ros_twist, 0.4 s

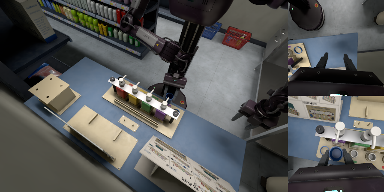R 416 93 126, 48 12 -87, 26 -97 0, 42. L 403 432 185, 0 0 -100, 20 98 0, 51. Base. Camera 824 150 719, -48 -25 -84, -53 85 4

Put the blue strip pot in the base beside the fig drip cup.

right_twist: {linear: {x: 0.005, y: 0.156, z: -0.074}, angular: {x: 0.01, y: 0.01, z: -0.12}}
right_gripper: {position: 0.033}
left_twist: {linear: {x: 0.000, y: 0.001, z: 0.000}, angular: {x: 0.00, y: 0.00, z: 0.00}}
left_gripper: {position: 0.051}
cmd_vel: {linear: {x: 0.000, y: 0.000}, angular: {z: 0.000}}
